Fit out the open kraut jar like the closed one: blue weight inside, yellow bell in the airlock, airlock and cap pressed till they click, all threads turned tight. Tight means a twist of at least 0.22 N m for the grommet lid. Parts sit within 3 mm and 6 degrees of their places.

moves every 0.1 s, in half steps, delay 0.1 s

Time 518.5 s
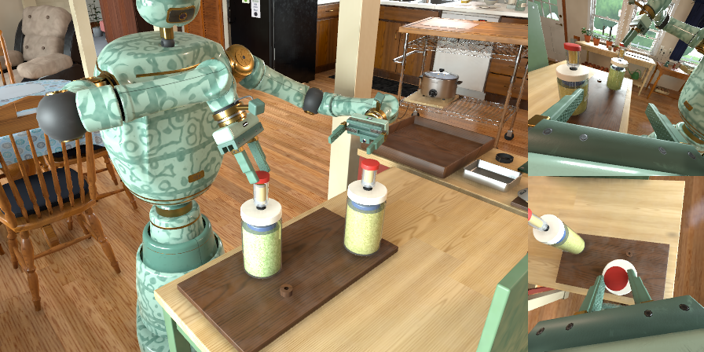C528 R496609452541588478453500412040e408568435 L556624521439521424422500563110e539622614

R500508500
R499510501
R499508501
R497508500
hold
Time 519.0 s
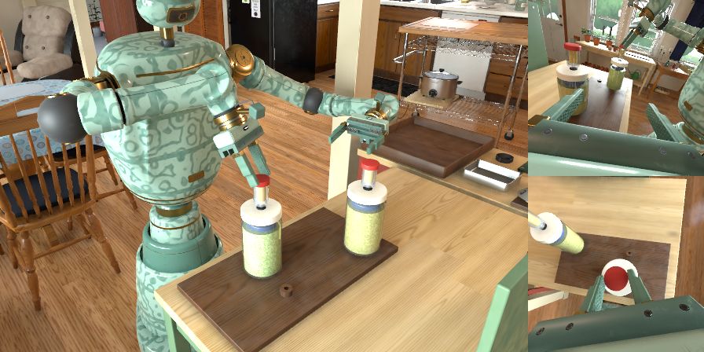C528 R497611452541588478453500412040e408569435 L556624521439521424422500563110e539622614

hold
R500498500
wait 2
R499504501
R499508501
R500510500
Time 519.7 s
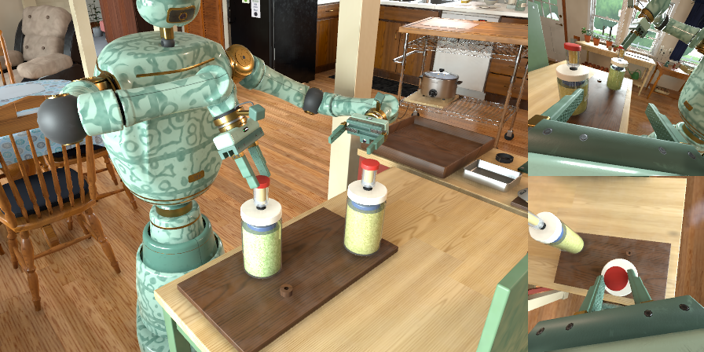C528 R496612452541588478453500412040e408569435 L556624521439521424422500563110e539622615

R500514500
R500518500
R499524501
R497528500
R499530499
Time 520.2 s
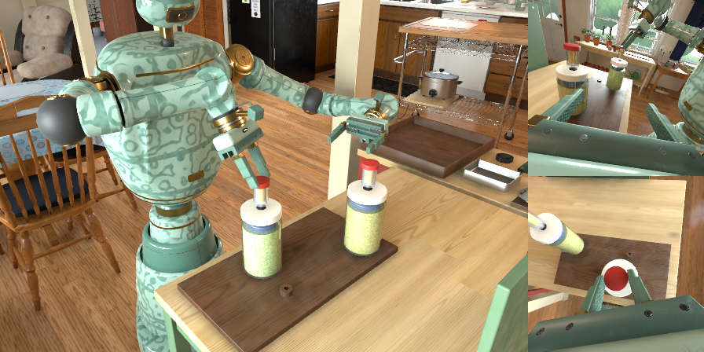C528 R496613452543587477453500412040e407570435 L555624521439521424422500563110e539622614

R501500499501500501500
R500500500502500504500
R501498499
hold
hold
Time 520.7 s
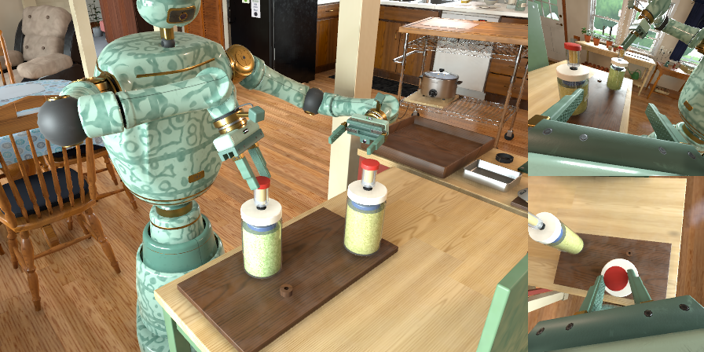C528 R497613451542588478453500412040e408570435 L556624521439521424422500563110e539622614

hold
R499496501501500501500
hold
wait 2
R500494500
hold
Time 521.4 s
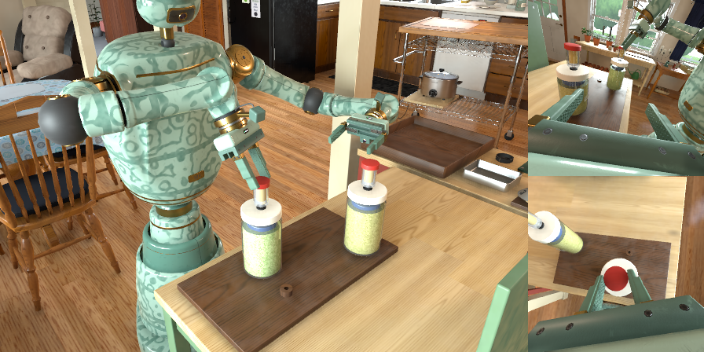C528 R496613452541589478452500412040e408570435 L556624521439521424422500563110e539622615

hold
hold
R499498501500500500500
hold
hold
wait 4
